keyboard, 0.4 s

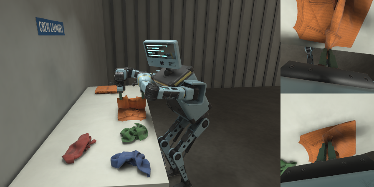R -184 529 1595, -1 99 17, -6 -17 98, 7. L 13 528 1608, -1 98 18, -5 -18 98, 6. Base. Camera 1489, -1 29 96, 100 2 0

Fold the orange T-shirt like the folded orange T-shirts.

R> d1 f32 s22 i11 x3 L> d1 f31 s23 i11 x1
